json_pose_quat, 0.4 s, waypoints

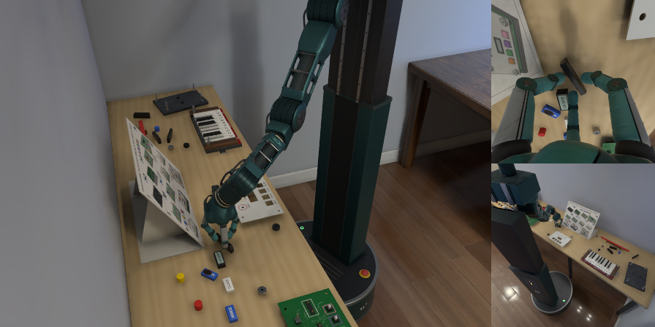R 586 93 35, 0 -1 -100, -54 84 -1, 31, tips 0 -24 153, 20 12 153, -21 12 152. Base. Camera 1091 861 954, -50 -64 -58, -77 64 -3
{"arm": {"position": [0.586, 0.093, 0.035], "rotation": [0.001, 0.279, -0.960, 0.003], "gripper": 0.031, "thumb": [0.000, -0.024, 0.153], "index": [0.020, 0.012, 0.153], "middle": [-0.021, 0.012, 0.152]}, "base": [0.000, 0.000, 0.000]}

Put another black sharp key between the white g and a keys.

{"arm": {"position": [0.586, 0.093, 0.029], "rotation": [0.002, 0.283, -0.959, 0.001], "gripper": 0.027, "thumb": [0.000, -0.021, 0.153], "index": [0.017, 0.010, 0.153], "middle": [-0.019, 0.011, 0.152]}, "base": [0.000, 0.000, -0.001]}
